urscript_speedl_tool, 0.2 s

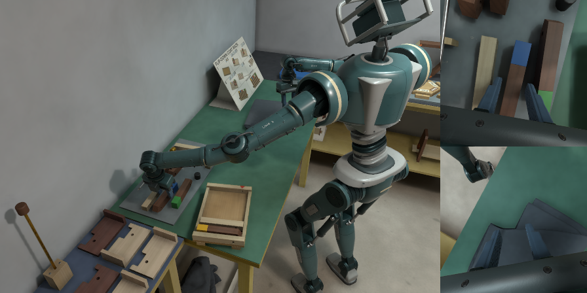R 303 848 1429, 7 98 -18, -93 0 -37, 40. L -247 941 950, 10 97 24, 91 1 -41, 40. Base. Camera 989, -2 60 80, 100 3 0

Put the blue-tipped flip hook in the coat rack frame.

speedl(in_tool([0.000, 0.000, 0.000, 0.00, 0.00, 0.00]), a=5) # right
rq_move(161) # right
speedl(in_tool([-0.007, 0.001, -0.001, 0.00, 0.00, 0.00]), a=5) # left
rq_move(163) # left
set_base([0.000, 0.000, 0.00])
